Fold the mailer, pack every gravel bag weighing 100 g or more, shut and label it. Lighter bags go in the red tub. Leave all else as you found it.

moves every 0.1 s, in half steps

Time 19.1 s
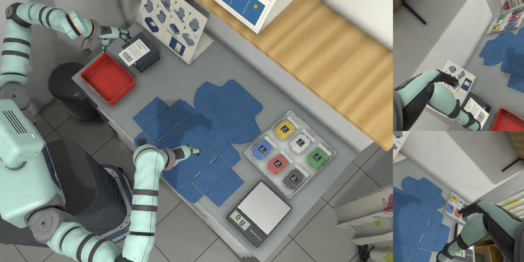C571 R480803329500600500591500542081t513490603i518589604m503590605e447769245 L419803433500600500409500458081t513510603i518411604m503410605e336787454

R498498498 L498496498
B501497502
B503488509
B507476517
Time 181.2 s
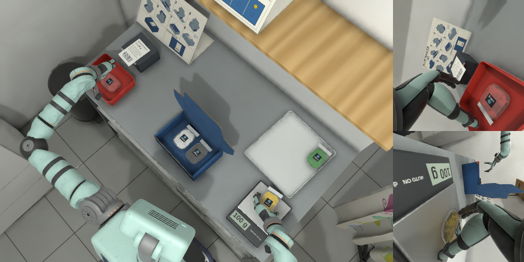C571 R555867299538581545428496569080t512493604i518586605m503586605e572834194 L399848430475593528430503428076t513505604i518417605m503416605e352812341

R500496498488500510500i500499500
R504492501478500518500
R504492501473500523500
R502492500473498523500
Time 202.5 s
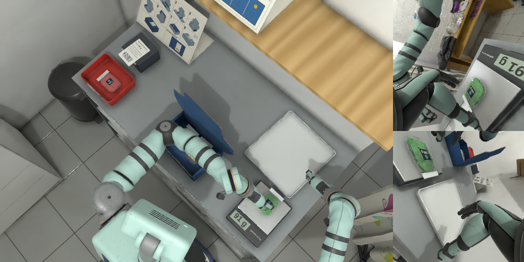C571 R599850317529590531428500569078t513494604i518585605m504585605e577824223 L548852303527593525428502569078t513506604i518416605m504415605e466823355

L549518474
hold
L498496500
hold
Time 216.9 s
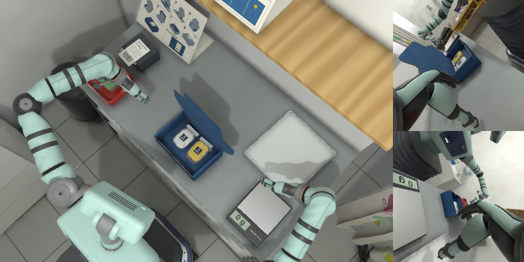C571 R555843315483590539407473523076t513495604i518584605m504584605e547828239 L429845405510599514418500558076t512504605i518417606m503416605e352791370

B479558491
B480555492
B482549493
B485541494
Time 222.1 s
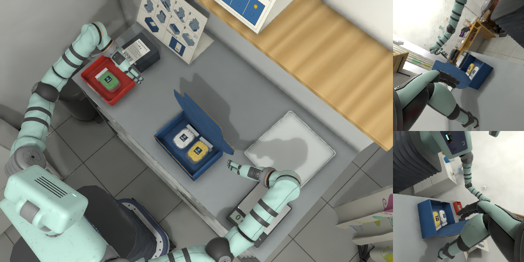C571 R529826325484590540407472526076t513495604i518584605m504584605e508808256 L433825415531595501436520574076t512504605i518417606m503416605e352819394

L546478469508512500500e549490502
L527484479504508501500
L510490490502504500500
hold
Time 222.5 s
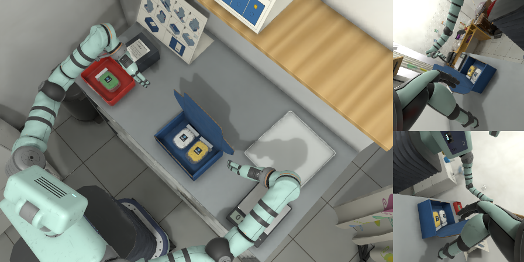C571 R529826325484590540407472526076t513495604i518584605m504584605e507808256 L438823412530595503440517578076t512504605i518417606m503416605e359817395

hold
hold
hold
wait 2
L497498497
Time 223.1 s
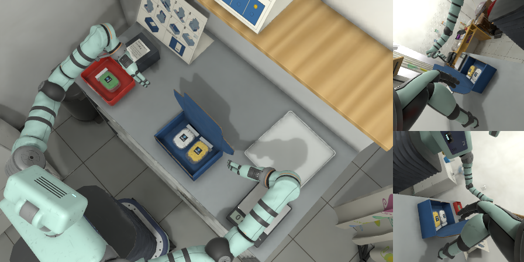C571 R529826325484590540407472526076t513495604i518584605m504584605e507808256 L438823412530595502440517578076t512504605i518417606m503416605e359817395

hold
hold
hold
L533500491497514495500
L565506483494526490500
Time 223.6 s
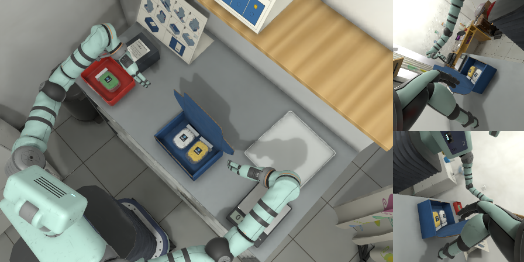C571 R529826325484590540407473526076t513495604i518584605m504584605e507807256 L441823411532595500444519580076t512504605i518417606m503416605e362817394

L578508482494530489500
R497498503500502500500 L578508478494530489500
R484500537500512500500 L580510470496526489500
R467502575500520502500 L579512464496522491500
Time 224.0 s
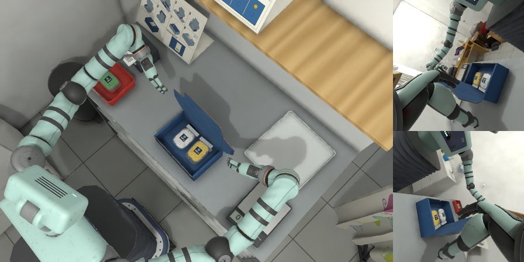C571 R528826329486591540409472530076t513495604i518584605m504584605e507808257 L459826406538592487465527589076t512504605i518417606m503416605e382813391

R452508588500516502500 L574514453499514494500
R443512584502508500500 L565514445501506496500
R442510567502504500500 L552510448
R451504549502504500500 L539504453500496500500
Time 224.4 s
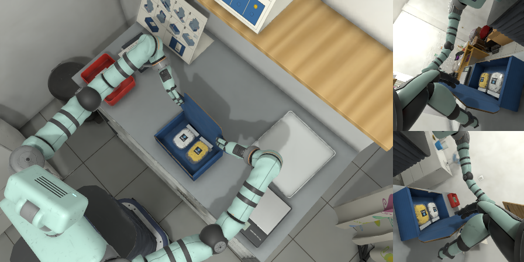C571 R518829347488591541411471537076t513495604i518584605m504584605e503812266 L474829395539590483472529591076t512504605i518417606m503416605e395813384

R466500525502514498500 L520498465502484498500
R480498506502528498500 L502496480502474498500
R484496497502534498500e510530455 L493496486500468498500
R485496493502532498500 L493498486500466498500t501501500
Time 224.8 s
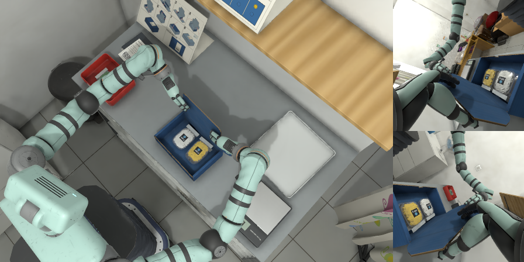C571 R513830350496590543419472552077t512494604i518584605m504584605e503818261 L476829390542590491457528586076t512505604i518417606m504416605e389821385

R485496493502532500500 L493498486500466498500
R485496495503534503500m499500500 L493496486498468498500m499500500
R483496494503534503500t502502501 L493496484497468495500
R482496496503532505500t503502501 L496496483495466495500t503499501m498499500
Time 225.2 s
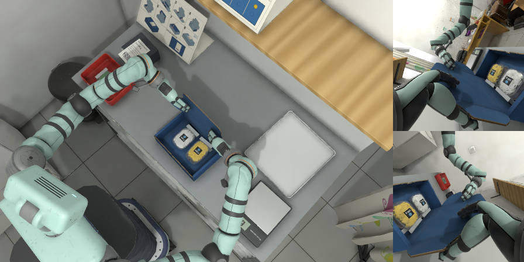C571 R510829349507590544435471570076t510494604i518584605m505583605e504823251 L475829388544590502437530572077t511506604i518417606m505417605e381828385

R480494500505532505500m498501500 L498496481495466497500t504498501
R479494502505532505500t504502501 L500496480495466497500m497498500e488526491
R476496505505532505500m498502500 L503494476495468497500t505498500e492528488
R473494511507532506500t504501501 L508494473493468494500m497497500
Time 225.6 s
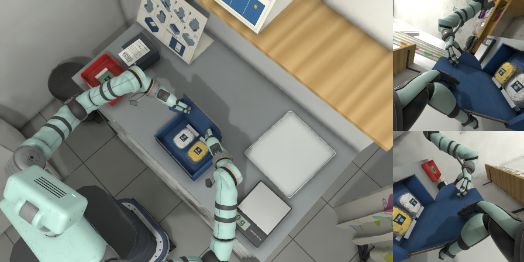C571 R506829350514589544454466582075t511495605i518584605m504582605e504827247 L475829384545589510422534553075t512505605i518417606m504418605e377834384

R470494516507526506500t504501500 L515494468493474492500
R466494513507518506500t504501500m499502500 L512494466493482492500m498496500
R464492486507512506500t504501500 L481492467495490497500
R462488459507508504500m501500500 L451488471494496501500m499496500
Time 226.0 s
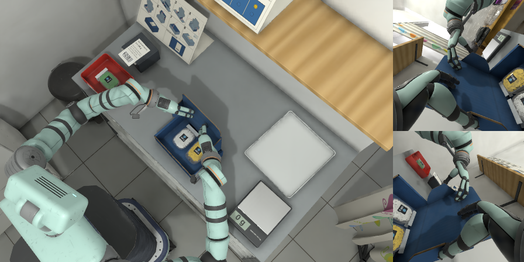C571 R500828351517587546469460586077t513494604i518584605m502584605e502830246 L476828378547587512417539539077t513506604i518417606m502416605e376838382

R468482467513512507500 L447482489483498504500m501498500
R477478493517518514500 L459482512472500508500t502498501m502501500
R485480511521520517500t499501500 L470484526467500509500t499499501m502502500
R490482516523522515500t498500500 L475484529465500509500t498500500
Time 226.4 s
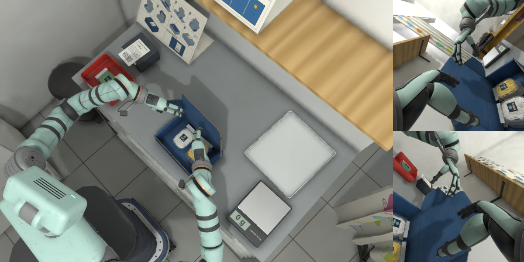C571 R494824348516582555484447583075t515496605i518584605m503584605e499836243 L466825378543590496415542531076t515504605i518417606m503415605e369836385

R489482514523522515500t497499500 L476484527465498511500
R487480512525522516500 L474482527465498511500
R487480512525524516500 L477482530465498509500t499501500
R487480514523524515500 L485484540468498507500e507486506
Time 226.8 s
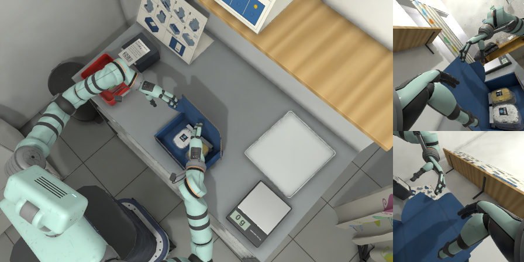C571 R492820352517573566505432573077t513495605i518584605m503584605e490847247 L461821384536589472411542518076t513505605i518417606m504416605e365832388

R486482515523522515500 L510492559476496505500
R486482515523522515500 L534500569483494502500
R489482514523524515500 L538512549482486500500
R491482514523524515500e434532539 L534522524478478499500
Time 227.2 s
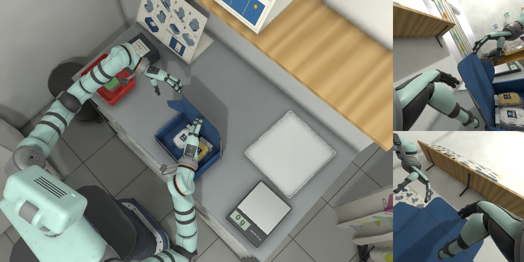C571 R490816356520563575526423558076t513495605i518584605m503584605e476857256 L466822397536584459409542506077t513505605i518417606m504416605e372829388

R492480519525522516500e448520534 L528526510476474499500
R500480527524520513500e467506532 L523524505478474499500
R528488543520516504500e513482523 L514516503488484499500
R552494554515508497500e541466517
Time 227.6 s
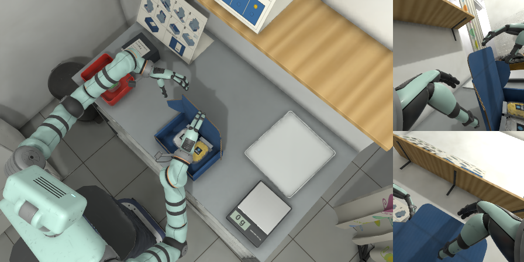C571 R492813364527552581540417539076t513495605i518584605m503584605e471857263 L471827399543577452410541485077t513505605i518417606m504416605e373833386

R541496536e528476510
Re509490504 L501496496500500500500
hold
hold
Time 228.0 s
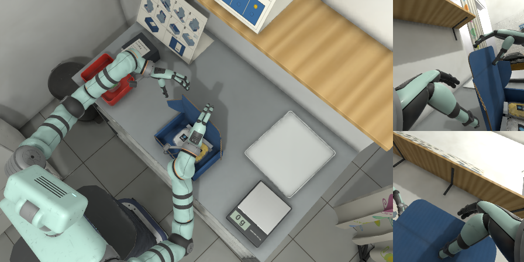C571 R497812369528549583539416536076t513495605i518584605m503584605e474854264 L472827399543576452410541485077t513505605i518417606m504416605e373833385

hold
hold
R502498498 L502498498
L503498497
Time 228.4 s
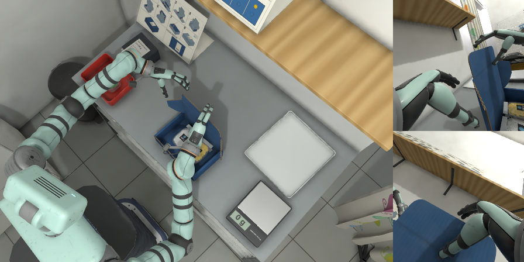C571 R497812369528549583539416536076t513495605i518584605m503584605e474854264 L472827399543576452410541485077t513505605i518417606m504416605e373833385

R500496498 L501496496
hold
hold
hold
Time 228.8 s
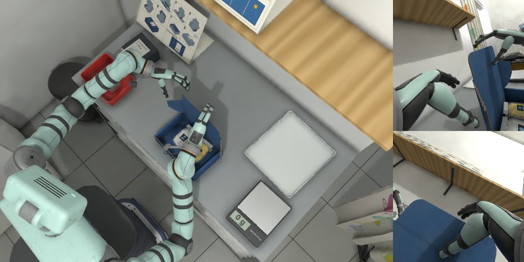C571 R497812369528549583539416536076t513495605i518584605m503584605e474854264 L472827399543576452410541485077t513505605i518417606m504416605e373833385

Re517492496
Re544476485
Re560462478
Re562454479
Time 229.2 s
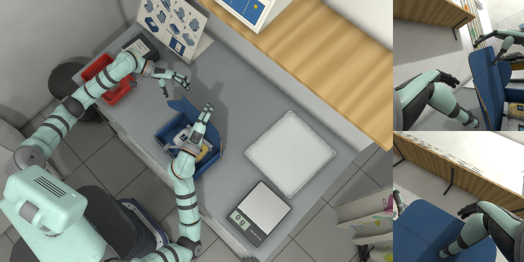C571 R497812369529549583539415536076t513495605i518584605m503584605e482850261 L472827399543576452410541485077t513505605i518417606m504416605e373833385

R499502496502500500500e549460480
R499516496502500498500e520486484
R498528498503500497500e497510487
R500534498505500497500
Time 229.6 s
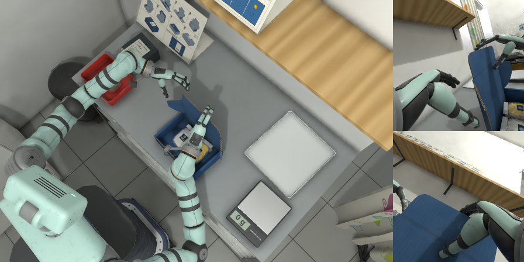C571 R497817369530546584538414534076t513495605i518584605m503584605e487846257 L472827399543576452410541485077t513505605i518417606m504416605e373833385

R497530493508500493500
R488518487516500485500
R483516482521500478500
R482518480524500474500i499494502
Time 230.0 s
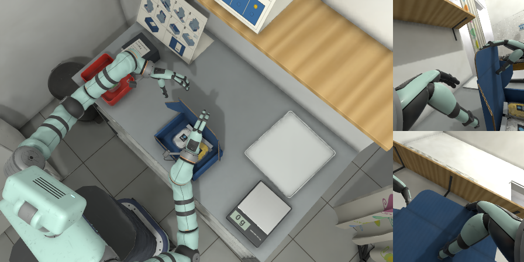C571 R494820366534531589526406523080t513495605i519590603m503584605e481854254 L472827398543576453410542485077t513505605i518417606m504416605e373833385

R482522480524500474500i499492503e432554483
R484532480522500476500i498489503e427548486
R488542487519500478500i497485504
R497550495518500481500i497481506
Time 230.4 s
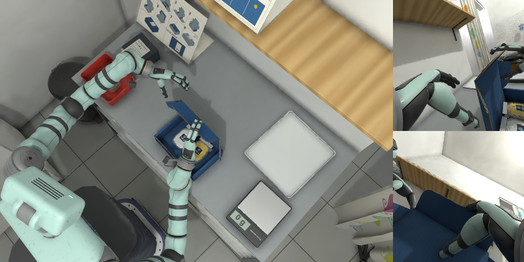C571 R491826362539511592509401508078t512495605i518588604m503584605e468863250 L472827398544576452410542485077t513505605i518417606m504416605e374833385

R498544498516498485500i498483504
R493534492505498495500
R490530488494500507500i499492501e476516489
R487524485484502517500i499496501e449528489
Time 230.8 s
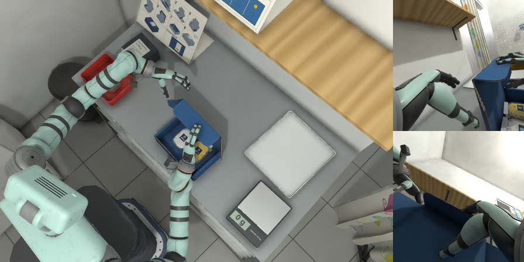C571 R489834361538510592509401508075t512495605i517581606m503584605e468864247 L472827399543577452410541485077t513505605i518417606m504416605e374833385

R488522487478502524500i499495501e442528492
R492522488478500526500i499494501e455518492
R489508485478500526500m500497500e491504486
R475474472480500524500i500494501e535488481
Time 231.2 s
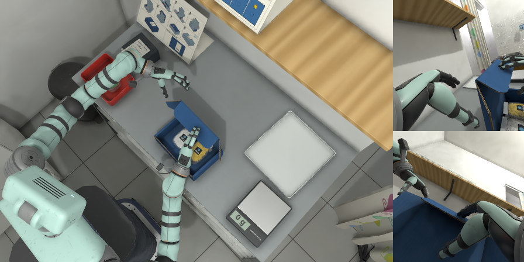C571 R486836358535531588527406523076t513495605i517580606m504587605e460868244 L472827399543576452410542485077t513505605i518417606m504416605e374833385

R465448462479500522500m500494501e554480485
R468442458475502523500i500497500e549478500
R474446460474502525500i500499500m500499500e533480517
R479452463474502525500i500501499m500501500
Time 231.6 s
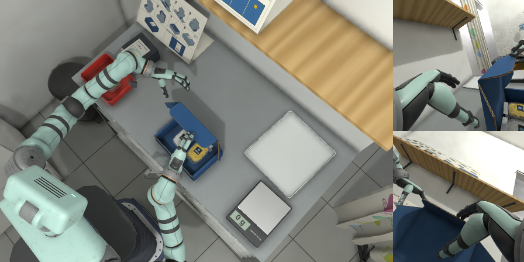C571 R480826349528552580543418538073t513495605i517578606m504582605e470864244 L472827399543577452410541485077t513505605i518417606m504416605e374833385

R489458467472502525500i500503499
R499462469470500524500i501505499
R508466471471496522500
R521472478471492522500
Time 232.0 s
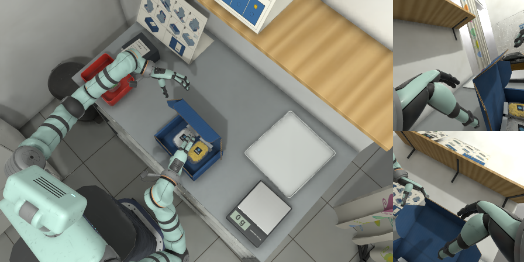C571 R480819343515572567555437555076t513495605i518583605m504583605e471861254 L472827399543576452410541485077t513505605i518417606m504416605e374833385

R532480482473488521500i500501500
R538484484473482519500i500501500e553458520
R542484487473480519500e566448506
R546484487475482521500e560448507
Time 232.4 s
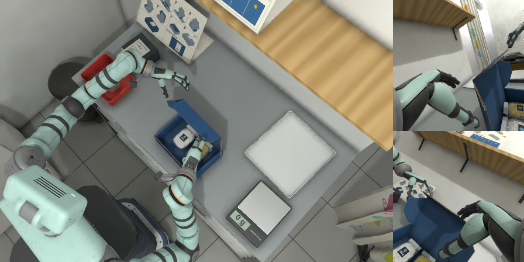C571 R488816339495585552555459573076t513495605i518584605m504583605e480852260 L472827399543577452410541485077t513505605i518417606m504416605e373833385

R544486487475482521500
R542488487475480519500
R545486489477480520500
R551490491479478520500
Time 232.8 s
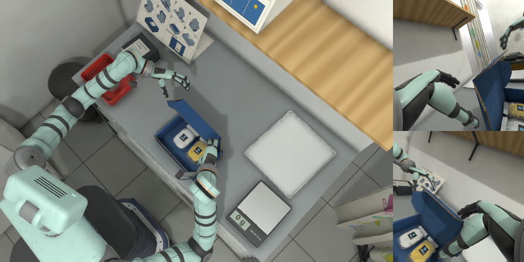C571 R498814337475591533547481586076t513495605i518584605m504583605e492840260 L472827399543577452410541485077t513505605i518417606m504416605e373833385

R554500495488476518500
R558518504505476513500e493502513
R556532514521478507500e471528522
R549540519528482502500e462536523
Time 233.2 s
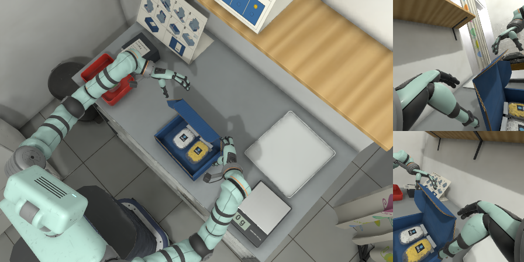C571 R511819339461586533532479592076t513495605i518584605m504583605e492838261 L472827399543577452410541485077t513505605i518417606m504416605e373833385

R543542520533486501500e460534522
R540544521535488499500
R533538517529490498500
R516520510516496499500
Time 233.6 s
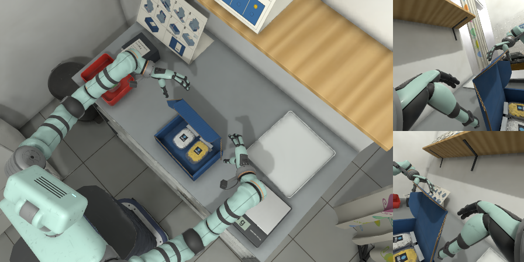C571 R519827343457577547524459588076t513495605i518584605m504583605e486844265 L472827399543577452410541485077t513505605i518417606m504416605e373833385

R503504503
R498498498
hold
hold
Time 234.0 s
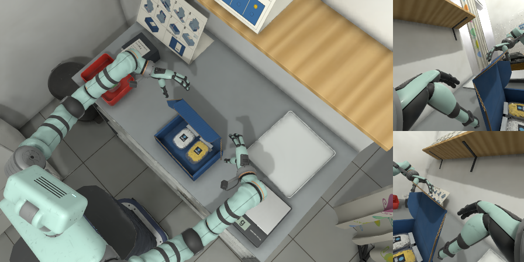C571 R519828343457576548524458588076t513495605i518584605m504583605e485844265 L472827399543577452410541485077t513505605i518417606m504416605e373833385

hold
R498496498
R497496497500498500500
hold
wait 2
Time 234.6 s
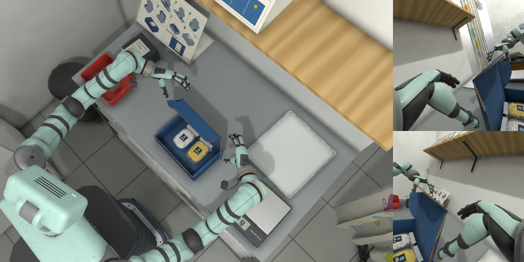C571 R519828343457576548524458588076t513495605i518584605m504583605e485844265 L472827399543577452410541485077t513505605i518417606m504416605e373833385

Re516494481
R498496498e537488451
R498496498e547480436
Re548470437
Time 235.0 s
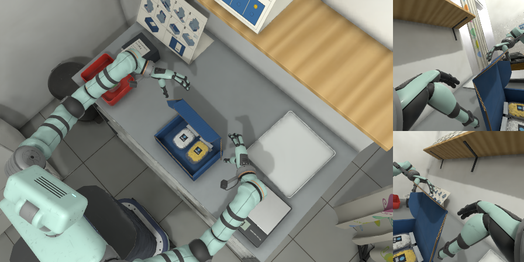C571 R519827344457577548523459588076t513495605i518584605m504583605e492842256 L472827399543576452410541485077t513505605i518417606m504416605e373833385

Re546462440
Re542456446
Re534456456
hold
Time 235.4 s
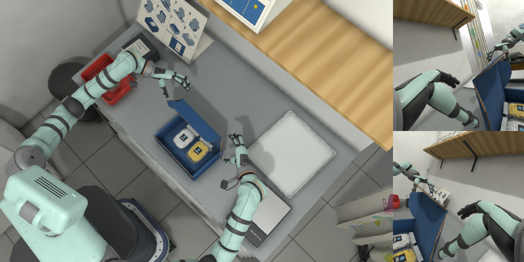C571 R519828343457577548524459588076t513495605i518584605m504583605e501833244 L472827399543577452410541485077t513505605i518417606m504416605e373833385

R498496498
hold
hold
R488498510t500503500i500497500m500497500 L501498478t500497500i500503500m500503500
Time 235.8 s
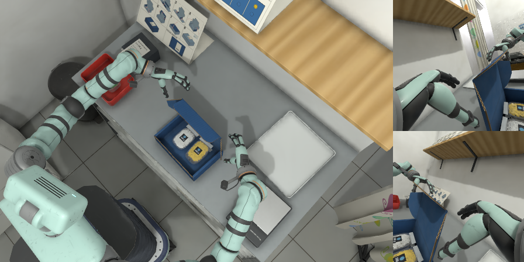C571 R519828344457576548524458588076t513495605i518584605m504583605e501833243 L472827398543577452410541485076t513505605i518417606m504416605e373833385

R479498520498500500500t500508500i500491500m500492500 L503500460t500492500i500508500m500509500
R476498517t500511500i500488500m500488500 L504502462t500489500i500511500m500512500
R473500513t500510500i500490500m500489500 L507502469t500490500i500510500m500511500
R473502511t500503500i500499500m500499500 L510500472500500500500t500496500i500504500m500505500
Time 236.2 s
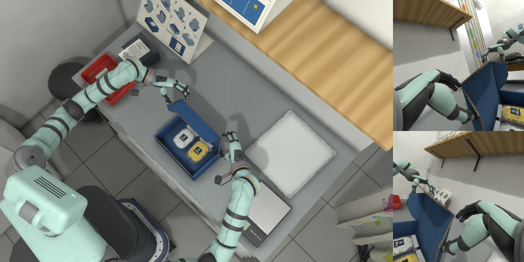C571 R513828348457577547524459588054t512505605i518572606m504572606e501833245 L474828390543577453410541485054t512495605i518428606m504428605e373836384

R475500511t501508500i500495500m500498500 L510500473t501497500i500503500m500503500
R476498509t501509500i500495500m500498500 L507498475t501497500
R476498507t501511500i500493500 L505500477
R480500508t502511499i500494499m500495499 L507500479t501497500
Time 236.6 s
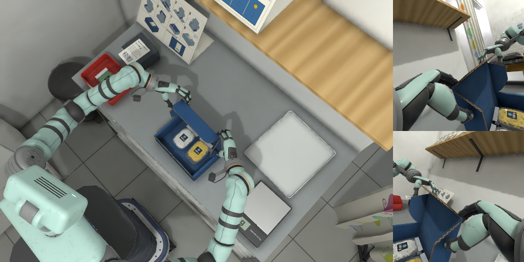C571 R509829350457577547524459588046t511510605i518567606m504570606e500834246 L476829385543577453410541485051t511494605i518430606m504430605e373837383

R480500506t502500500i500502500m500499500 L504500480t502497500i500503500m500502500
R475506493i500504500 L489506475t502494500i500505500m500503500
R468514479t502497500 L473516472
R465520472 L469520471t502493499i500504499m500503499
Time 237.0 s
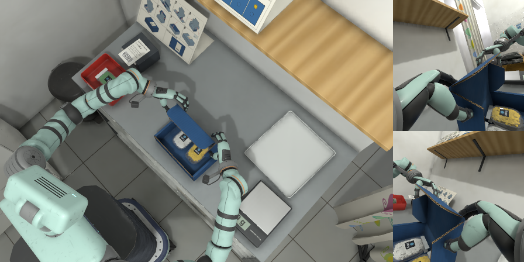C571 R503831347457577547524459588048t511509605i518570605m504569606e499837243 L473832380543577453410541485045t511491605i518434606m504432605e370840382

R467524472i500500499 L471524471t501493499i500504499m500504499
R471528473t503499500i500499500 L473528474i500505499m500504499
R474532476t503500500 L474532476t502495500i500505500m500504500e478530481
R478534479t503500500 L476534478t502497500e480530477
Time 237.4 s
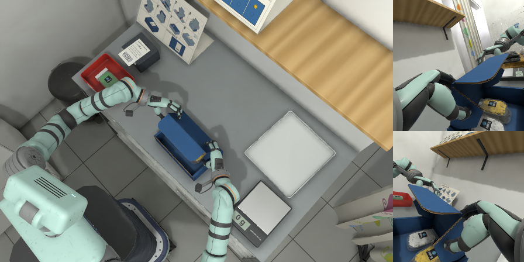C571 R498839342457577547524459588049t512508604i518569605m504569606e496842236 L467838375544577453410542484039t511487604i518435605m504437605e364846379

R480534481 L478536479t502498500i500503500
R481536482t503501500 L481540484t501500500m500500501
R485540483 L482542488i500502500
R491542486t503502500 L484544490
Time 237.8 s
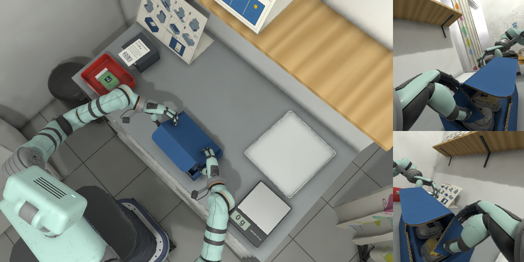C571 R494848338457577547524459588050t513507604i518569605m504569606e491847231 L463847372544576453411542485042t511489604i518435605m504435606e358851374

R494538489t503503500 L487544493t502499500i499501500
R497522493 L493528496m499502499
Lm499503499
Rt501503500
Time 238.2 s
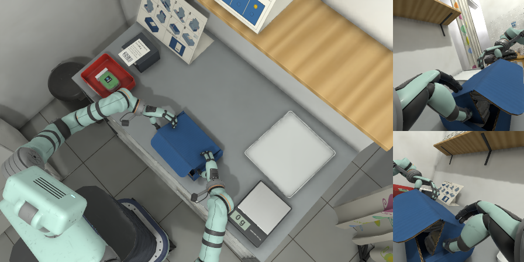C571 R494852337457577547524459588049t514508604i518569605m504569606e489850229 L462852372544576453411542485043t511490604i517436605m504432605e356854371

R498498500 Lt502499501
Rt500503500
hold
Rt500503500
R498496502t500503500
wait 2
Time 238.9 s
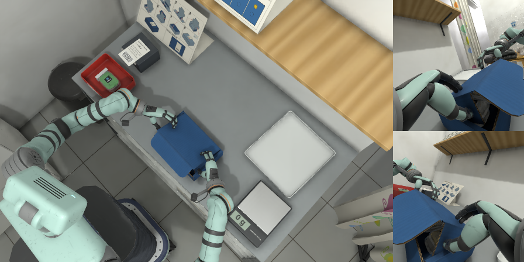C571 R494852337457577547524459588048t513509604i518569605m504569606e489850229 L462852372544576453410542485044t511491605i517436605m504432605e356854372

R513464499496504501500t500501501i500503500m500503500
R523432499491510502500t500500501
R509430504485518503500t500498500
R488442508481524504500t500497500
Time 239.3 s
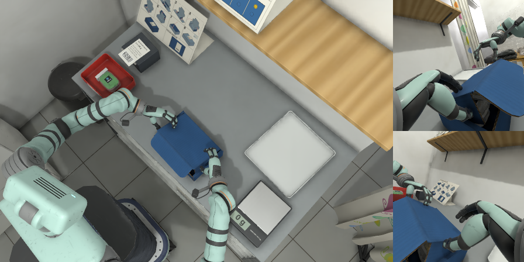C571 R497842338459579545531466589050t513509605i518572605m504572606e495842230 L462852372544577453410542485044t511491605i517436605m504433605e356854372

R469460510483528502500
R455476511486530499500e507494526
R441492510491532496500
R432504510493532494500
